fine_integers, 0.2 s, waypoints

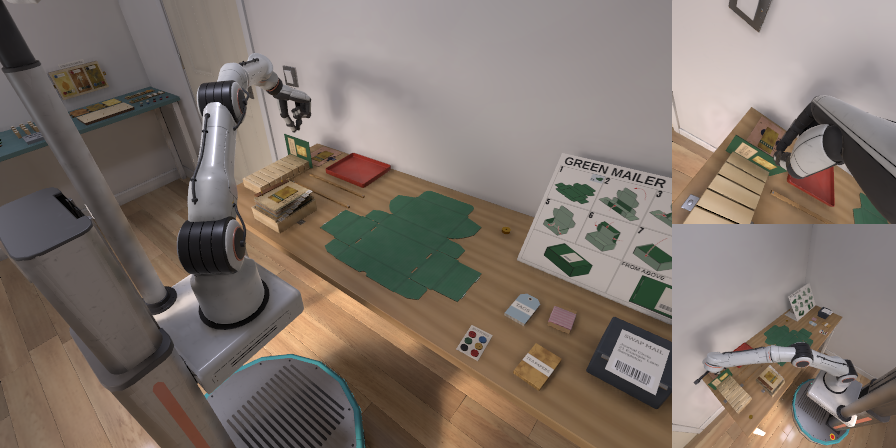R 732 475 179, 0 0 -100, 100 -3 0, 0, tips 22 56 175, 24 75 176, 9 62 99, -14 57 88, -30 56 80. Base. Camera -175 -634 749, 55 58 -60, 67 -74 -10
73179,47501,17866,22545,21854,25,0,2199,5594,17495,2359,7484,17649,903,6205,9884,-1377,5710,8842,-3006,5620,7981,0,0,0

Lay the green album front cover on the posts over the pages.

73206,47549,17725,22545,21853,3,24,2099,5142,17700,2251,8151,17853,903,6105,10384,-1377,5810,9342,-3006,5620,8182,-2,0,0
